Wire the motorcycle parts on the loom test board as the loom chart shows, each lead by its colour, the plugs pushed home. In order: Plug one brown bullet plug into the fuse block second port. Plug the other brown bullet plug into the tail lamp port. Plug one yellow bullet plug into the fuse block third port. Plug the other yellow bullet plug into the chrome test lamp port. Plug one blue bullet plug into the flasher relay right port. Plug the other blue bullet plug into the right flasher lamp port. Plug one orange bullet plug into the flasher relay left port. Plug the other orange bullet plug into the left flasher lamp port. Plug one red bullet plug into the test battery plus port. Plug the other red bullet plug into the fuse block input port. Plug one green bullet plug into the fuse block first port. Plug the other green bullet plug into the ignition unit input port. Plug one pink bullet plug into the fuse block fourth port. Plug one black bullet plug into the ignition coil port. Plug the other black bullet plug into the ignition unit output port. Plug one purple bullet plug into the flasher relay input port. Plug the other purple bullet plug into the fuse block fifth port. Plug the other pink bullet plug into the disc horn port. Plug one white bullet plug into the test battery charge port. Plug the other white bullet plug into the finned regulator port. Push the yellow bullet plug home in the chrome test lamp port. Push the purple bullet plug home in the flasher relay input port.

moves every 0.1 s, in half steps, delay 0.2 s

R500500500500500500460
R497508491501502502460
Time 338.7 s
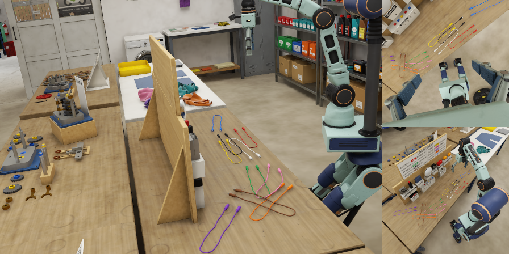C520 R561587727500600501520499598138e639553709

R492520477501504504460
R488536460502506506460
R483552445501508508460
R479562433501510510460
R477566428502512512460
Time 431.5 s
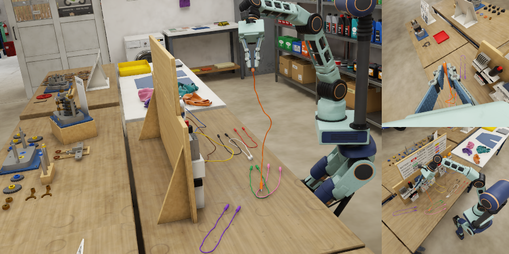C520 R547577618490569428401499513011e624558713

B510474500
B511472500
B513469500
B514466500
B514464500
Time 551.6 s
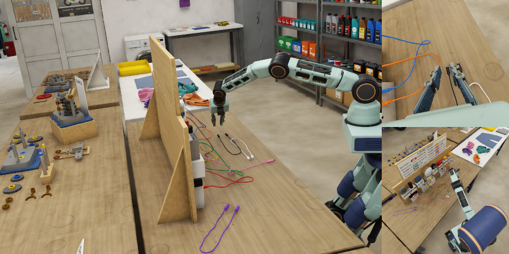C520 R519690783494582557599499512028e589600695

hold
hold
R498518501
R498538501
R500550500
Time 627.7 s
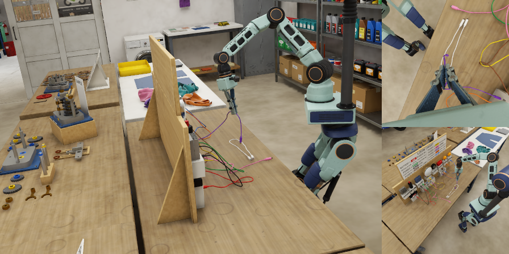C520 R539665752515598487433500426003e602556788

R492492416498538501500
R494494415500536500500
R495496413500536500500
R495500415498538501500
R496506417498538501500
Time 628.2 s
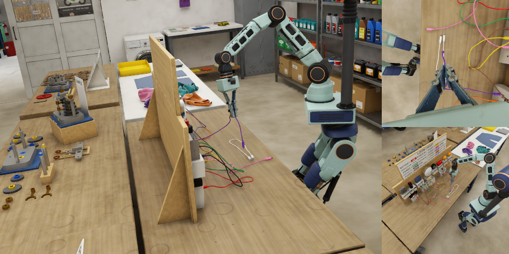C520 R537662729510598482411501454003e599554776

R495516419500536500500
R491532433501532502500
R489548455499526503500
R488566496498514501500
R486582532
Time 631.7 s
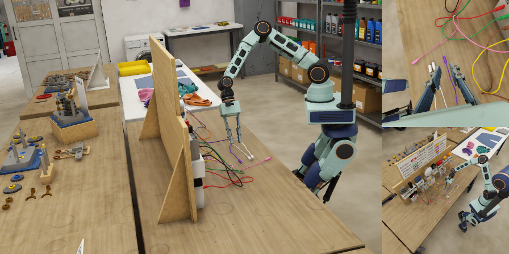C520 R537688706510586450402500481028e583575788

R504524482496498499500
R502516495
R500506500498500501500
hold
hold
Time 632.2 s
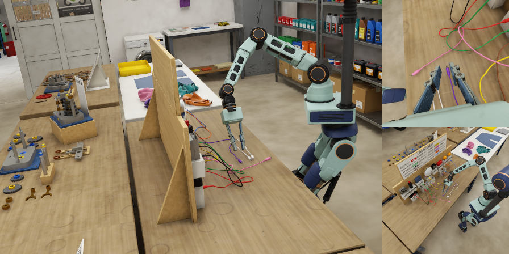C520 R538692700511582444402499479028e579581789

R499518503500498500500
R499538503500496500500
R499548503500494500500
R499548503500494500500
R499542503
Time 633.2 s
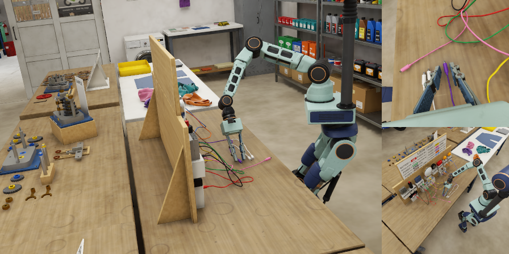C520 R538707700514582444403499475028e573592789

R500500500500500500490
R500500500500500500490
R500500500500500500490
R500500500500500500478
hold
hold
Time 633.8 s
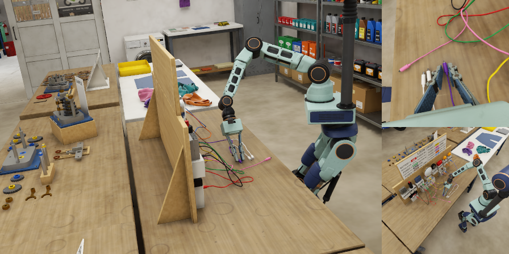C520 R538707700514582444403499475018e573592789

hold
hold
hold
hold
R500480500
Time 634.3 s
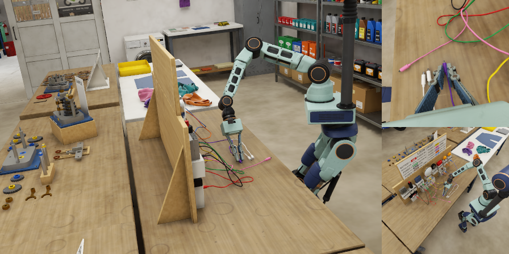C520 R538707700514582444403499475010e573592789

R500460500500504500500
R501452502500516500500
R503454501500528500500
R499454504500534500500
R496456506499536498500
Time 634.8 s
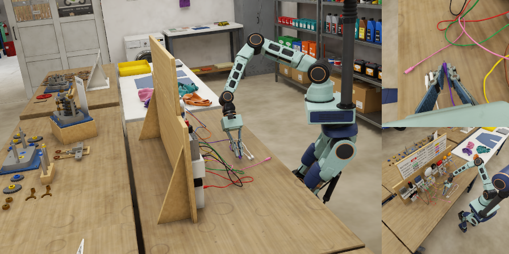C520 R538699701509582444401499484010e578583790

R488458508499534498500
R484460510499534498500
R481464513500536500500
R477468514500536500500
R474470516500536500500
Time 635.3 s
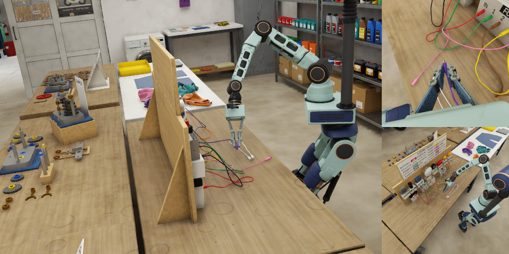C520 R535687703490582444402500518010e588568788

R472474516500536500500
R470476517500536500500
R466478518500536500500
R465482516500536500500
R463486515501538502500
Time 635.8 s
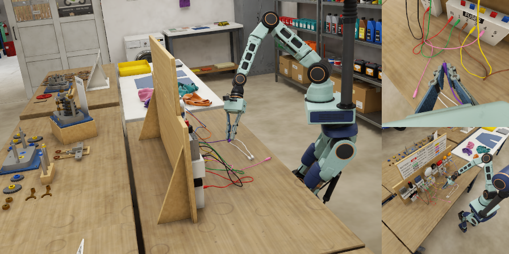C520 R527679707471582450414500550010e595559781

R462492513503538501500
R462496511502536499500
R460500508500536500500
R459506504500536500500
R460512501503536501500
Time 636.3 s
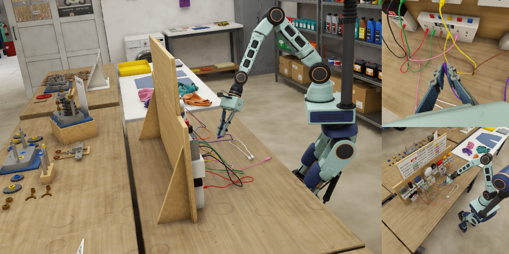C520 R517677711456582464436500577010e597553766

R460514499503538501500
R461516497503538501500
R460524495501536502500
R451538492501530502500
R442550491502520499500
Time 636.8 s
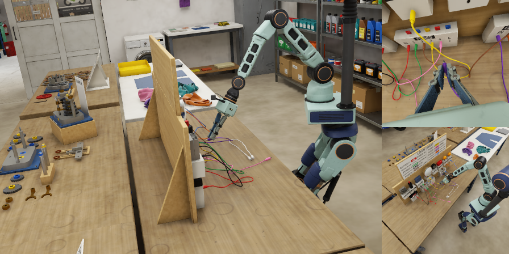C520 R506681711446582481466500594010e596556741

R441554489502510499500
R447552489
R461540492
R475526496
R489512498
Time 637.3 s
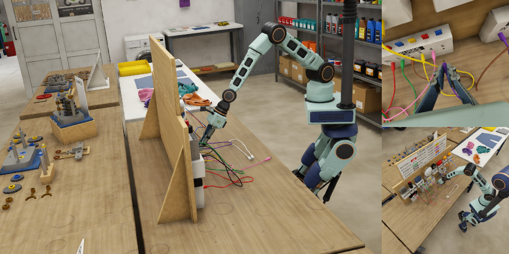C520 R491694708444582489479499598010e586570727

hold
hold
hold
R484500503500502500500
R468498507
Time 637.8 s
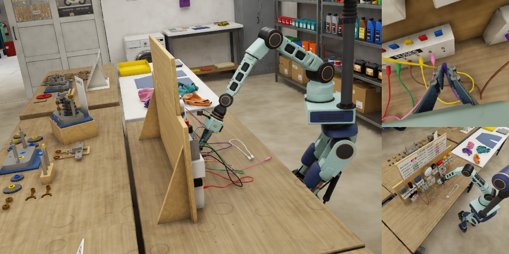C520 R489696707444582489479499598010e585572728

R468500505
R477500500
R482500498
R484500497
R482500498
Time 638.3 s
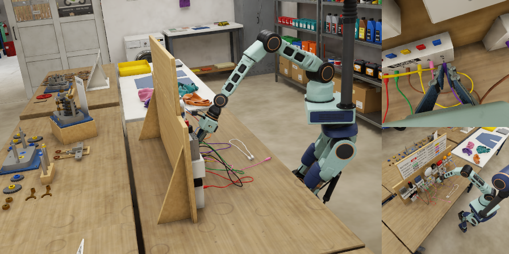C520 R482696708444582489480499598010e583576726

R482498496
R480496497
R475496496
hold
R482498496
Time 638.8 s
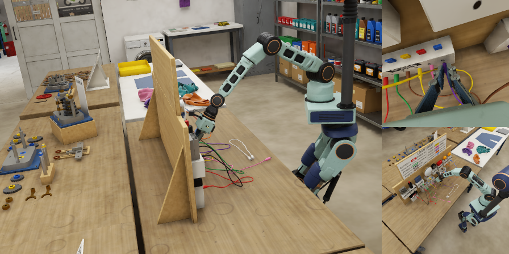C520 R479696708446583489480499598010e582579724

hold
hold
R496498499
R503498501
R504498501
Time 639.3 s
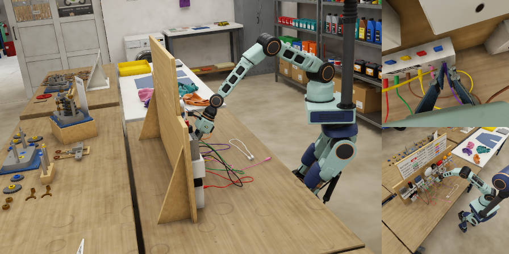C520 R479696707445583489480499598010e582579724

hold
hold
hold
R504498501500500500517
hold
hold
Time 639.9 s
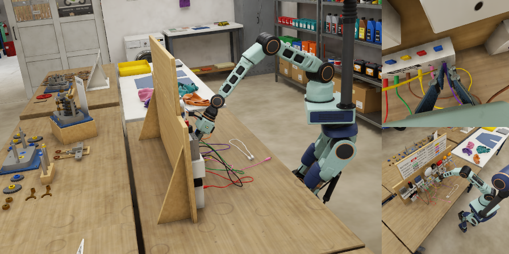C520 R479696707444582489480499598011e582578725

hold
hold
hold
R508494504
R521482505
R539464509
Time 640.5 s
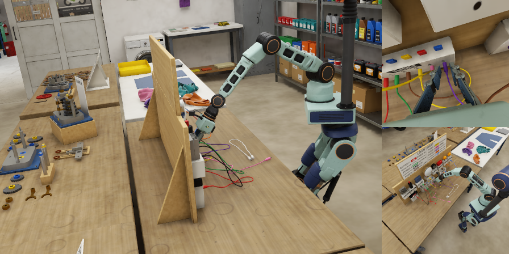C520 R479695707444582489480499598028e582577725

R556448510
R566440513499504498500
R568442512501512496500
R563456510502522493500
R552470503501530491500
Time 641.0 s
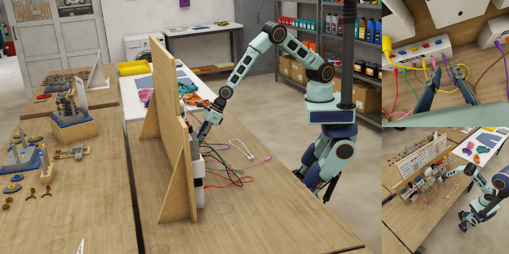C520 R493683711444582490482500598028e595562726

R541476502500536489500
R540480505500536489500
R539482503501536491500e559526416
R542486504499538492500e552532424
R543490502499538492500
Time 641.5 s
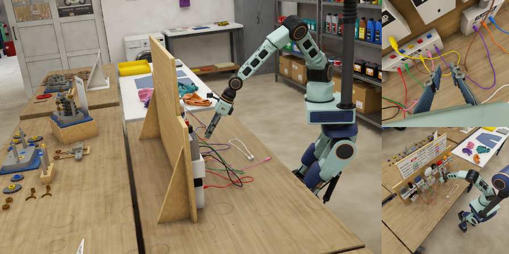C520 R506675712450587505511500599028e613563705

R544496506499536490500
R542498504499536490500
R542502506497536492500
R544508506497536492500
R544512506495536491500
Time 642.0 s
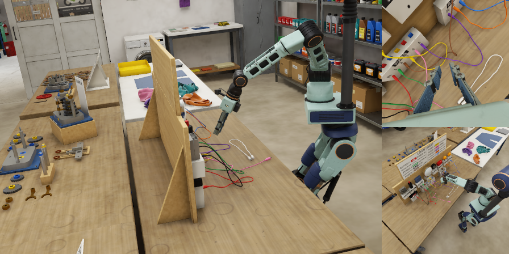C520 R518673714462590519544500590028e623569693

R542514504495534491500
R541516507495534491500
R541520507495534491500
R541522507494536494500e503520484
R539520508492536494500e504518486
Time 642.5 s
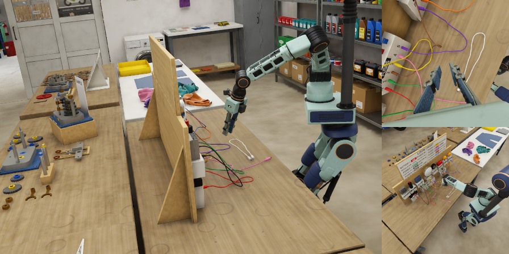C520 R530677715476594525571500570028e626574688

R540520505492534494500e501512491
R539524508492534494500
R539526508492534494500
R534524507492532496500
R529524505495528498500
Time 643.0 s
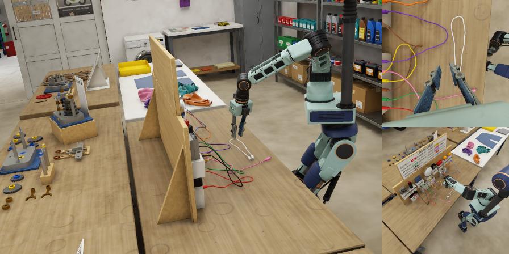C520 R541683717489597523590500543028e626577685

R522526503495520498500
R513528502497512497500
R505520502
R501508502500502500500
hold
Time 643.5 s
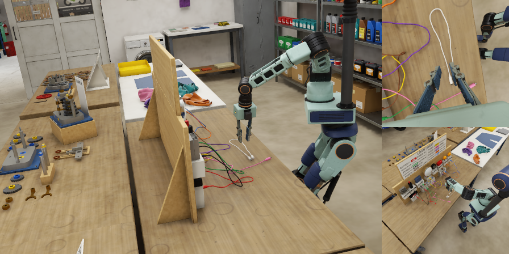C520 R547690719496598521597499524028e625579685

R500500500
hold
hold
R499520504500500500494
R497542510
R497560510
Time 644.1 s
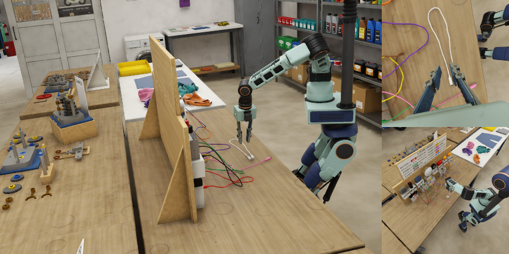C520 R547693719495598521597499524027e624580684

R498566505e475536490
R499552503e482530491
R501532502e490516497
R502516499e496506499
hold
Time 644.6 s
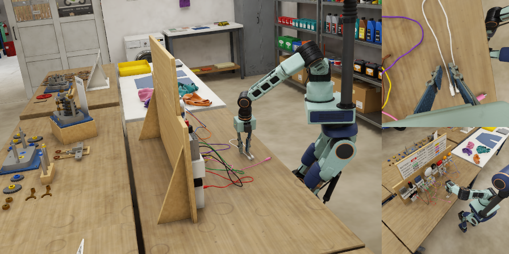C520 R547707720496598521597499524022e618587683

hold
R500502500500500500490
R500502500500500500490
R500502500500500500490
R500500500500500500485
hold
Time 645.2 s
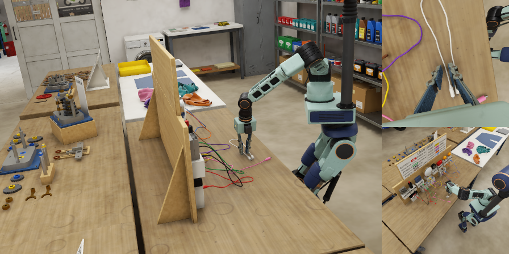C520 R547707720495598521597499524011e618588683

hold
hold
hold
hold
hold
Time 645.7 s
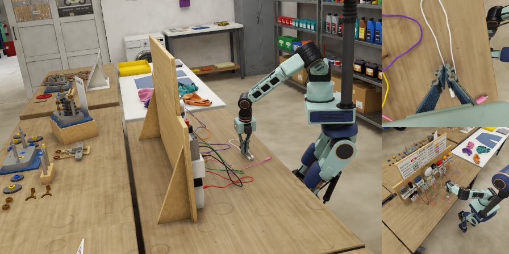C520 R547707720495598521597499524003e618587683

R492490494
R481480490
R469486485
R462500484
R468508486
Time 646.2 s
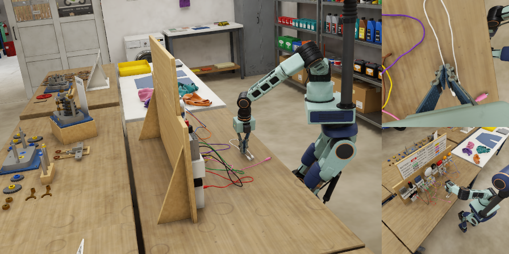C520 R544705719495598521597500524002e617588683

R480508490
hold
R497500499
hold
hold
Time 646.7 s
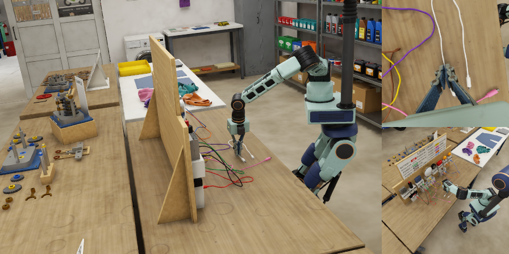C520 R538706716496598521597499524002e614591683

hold
R500500500500500500525
hold
hold
hold
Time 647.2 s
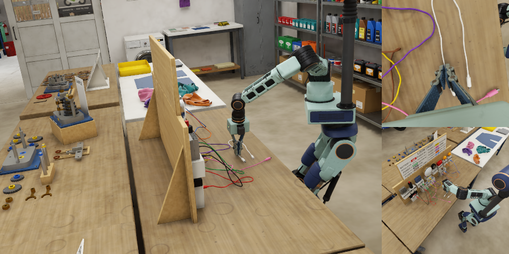C520 R538706716495598521597499524008e614591683

hold
hold
R500496500
R500480500
R501462502e515486499
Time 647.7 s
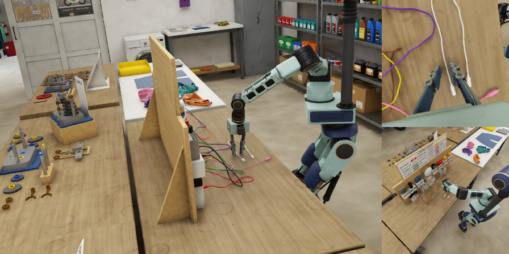C520 R538706716495598521597499524028e614591683

R505452502503508501500
R508450504504518501500
R511458507509528501500
R512468511511532500500
R517476511513534500500
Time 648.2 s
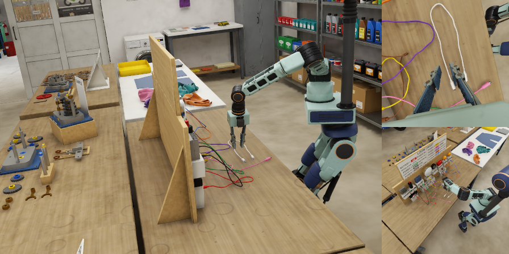C520 R539694717497597525599500511028e619588682

R518482515512534498500
R521484518512534498500
R524488519512534498500
R524492519511534496500
R524494519511534496500e491528493
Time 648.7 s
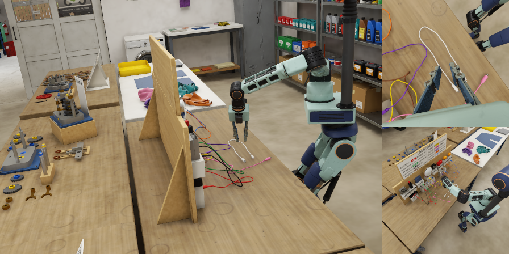C520 R545688721507594535598500479028e621592679

R523496522511534496500e487530494
R524498519509534495500
R524498521509534495500
R524498521510534492500
R524500521510532492500
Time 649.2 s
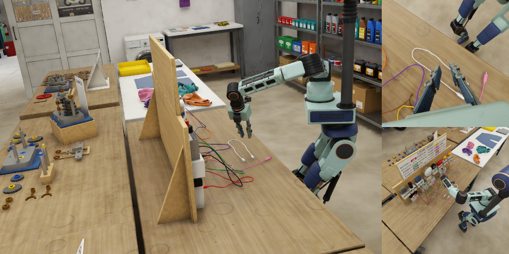C520 R551687727523589539586500449028e617599678

R523502524508532493500
R523502524507534491500
R523504522507534491500
R520508521506530492500e472522510
R517512517504522494500
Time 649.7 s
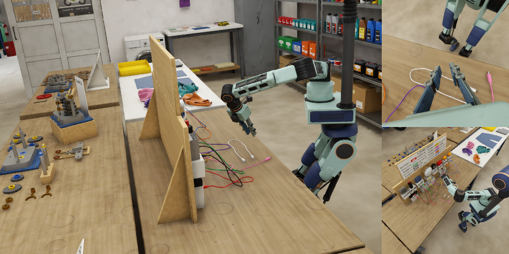C520 R558687733541584536565500424028e609603681

R510518511503514497500
R506520504501506497500
R503514501
hold
hold
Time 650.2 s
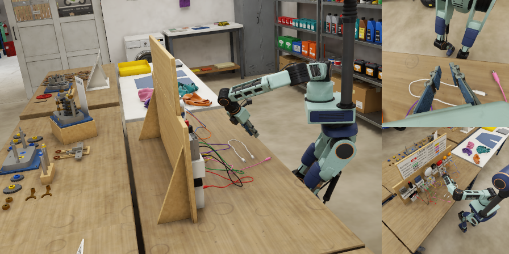C520 R561692736548581532556500417028e605607682

hold
B499502500
B497506500
B495512500
B492519500
B489524500
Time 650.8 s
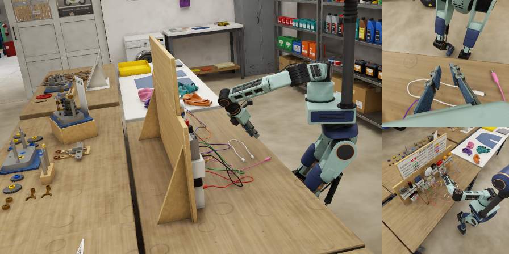C520 R561692733548582532556500417028e605607680

B487528500
B486531500
B485533500
B484534500
B485534500
